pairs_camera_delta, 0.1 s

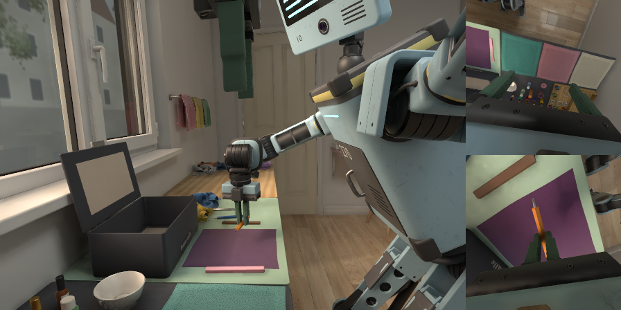R 31 207 877, 6 99 14, 93 0 -38, 11. L 9 -79 312, 5 99 14, -13 14 -98, 110. Base. Camera 389, -5 -99 -14

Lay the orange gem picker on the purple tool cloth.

R: position x=+0 y=+15 z=-20 rotation rx=-1.0 ry=-8.5 rz=-1.2 grip=-11 | L: position x=+0 y=+0 z=+0
